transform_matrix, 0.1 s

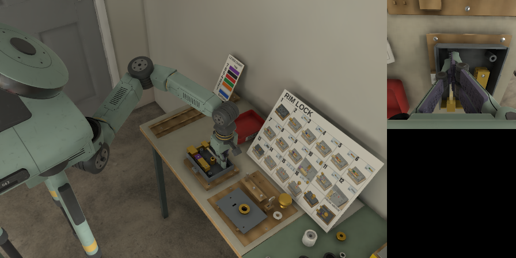R 638 -214 50, 0 -1 -100, -100 10 -1, 0. Base. Camera 21 -814 1106, 43 55 -72, 77 -63 -1
matrix: -0.098 -0.995 0.005 0.638 -0.995 0.098 -0.005 -0.214 0.005 -0.005 -1.000 0.050; gripper: 0.000
base: 0.000 0.000 0.000

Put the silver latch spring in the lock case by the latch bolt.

matrix: -0.098 -0.995 0.000 0.638 -0.995 0.098 -0.005 -0.214 0.005 0.000 -1.000 0.053
